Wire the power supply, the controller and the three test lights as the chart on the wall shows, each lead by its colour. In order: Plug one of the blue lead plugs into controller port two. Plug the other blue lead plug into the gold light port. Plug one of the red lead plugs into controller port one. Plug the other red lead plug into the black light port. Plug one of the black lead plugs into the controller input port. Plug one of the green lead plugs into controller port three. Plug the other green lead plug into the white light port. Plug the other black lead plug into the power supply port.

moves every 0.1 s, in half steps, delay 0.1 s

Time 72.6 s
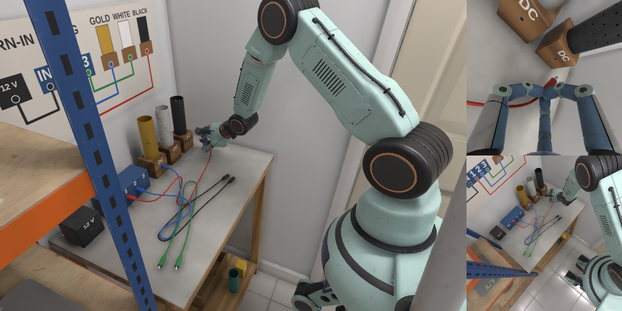C535 R474645476443568546528463589001t500491633i505503631m492506634e531524415

R495508506494472490500
R497506505494476490500
R499504502496484494500t500511492i490494492m513491488
R499502502497490496500t500509494i492495495m511492491
R498500499499494497500
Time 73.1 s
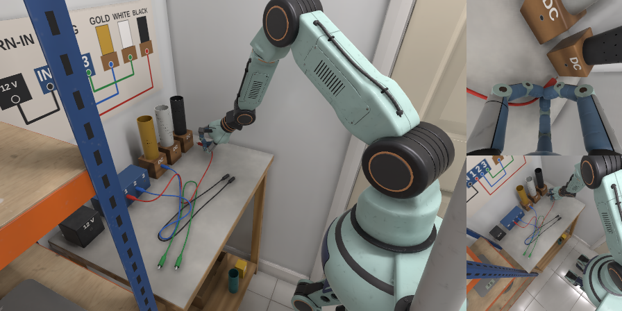C535 R473647477441575530506467594001t500491633i505503631m492506634e533525418

R498500499498496499500i492495494
hold
hold
hold
R488498505502500501500
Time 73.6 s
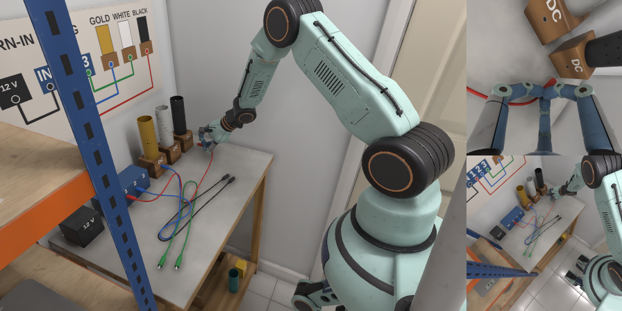C535 R473648477441576528503468595001t500491634i505503631m492506634e533525418

R475498510504498502500
R470500512503498504500
R472500511503498504500
R480500508
R488498507502500501500
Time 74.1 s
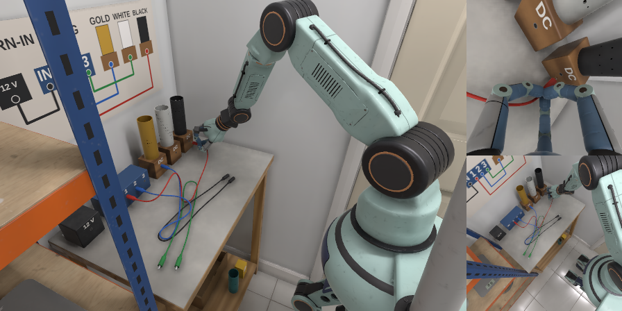C535 R467647479439574528502466594001t500491634i505503631m492506634e531528419

R490500506
R488500507
R486500506
R483500507t500511492i491494493m513491489
R480500508t500512491i490494491m515491487
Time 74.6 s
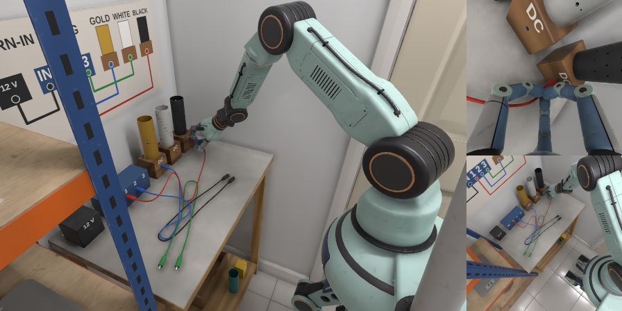C535 R464647481439574529503465594001t500491634i504503631m491506634e530530419

R479498507t500513490i489493490m516490486
hold
Ri489493491
R493500501
R498500499
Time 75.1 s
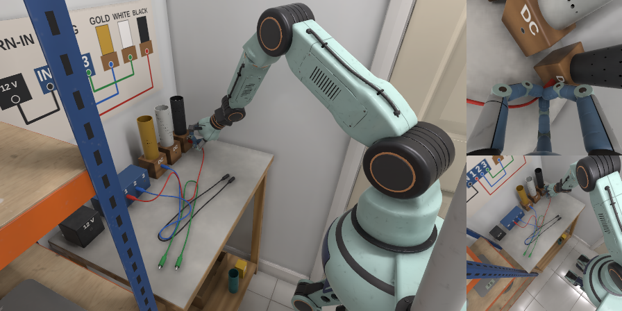C535 R463647482439574529503465594001t500490634i504503630m491505634e530530419

R502500496
R504500495
Rt500511491i491494492m514492488
Rt500510492i492495493m513492489
Rt500511492i491494492m514491488
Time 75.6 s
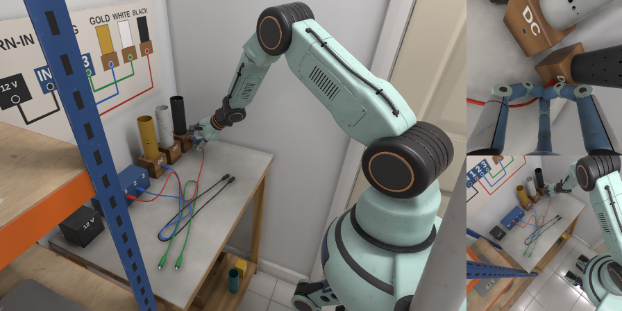C535 R463647481439573529503465594000t500491634i504503631m491506634e530530419

Rt500512491i489493491m515490486
Rm516490486
R505500498t500508493i493495494m511492490
R508498497t500500497i502500499m503498495
Rt500494499i508504501m496501498
Rt500493500i509505502m495502499
Rt500494500i507504502m494502500
Rt500498500m497501501
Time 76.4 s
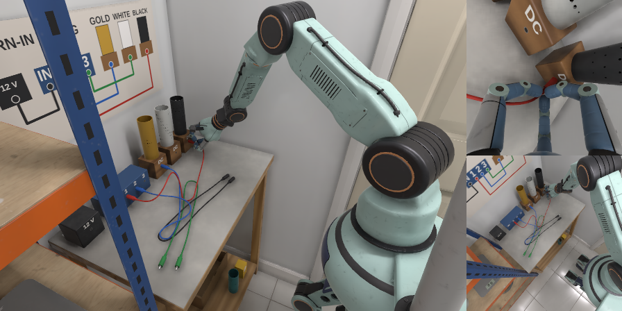C535 R464647481439573529503465594012t500485633i511507632m488507632e530529419

R501500498t500497499i504502500m497502500
R502496496501506503500t500498500
R505490494502512505500t500498500
R510486489504518506500
R511482486505524507500
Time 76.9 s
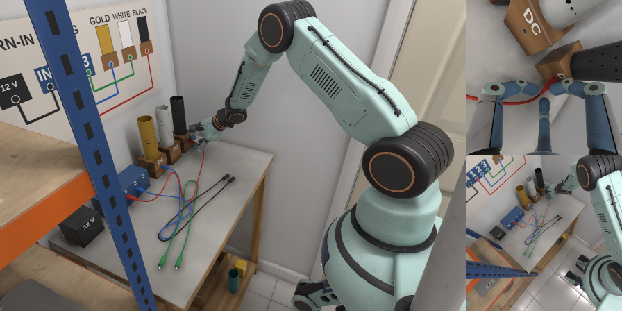C535 R465645480439571533509465593020t500482632i516509632m485509632e530527417

R513484478505528509500
R514484471505530509500
R518486467505532507500
R520486459506534505500
R521490452506536505500
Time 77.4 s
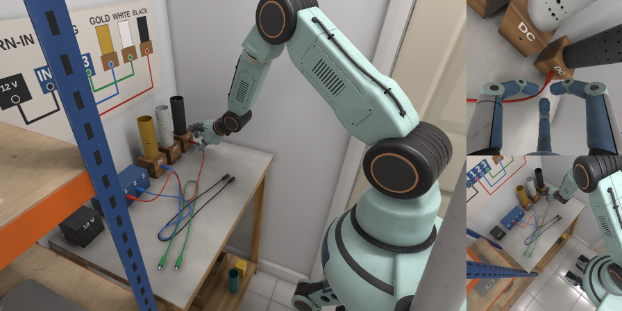C535 R469641474444566551534462586021t500482632i516509632m484509632e528521410

R521492448506538505500
R523496444505538503500
R522498442504536502500
R521502439502536501500
R519502438502538501500
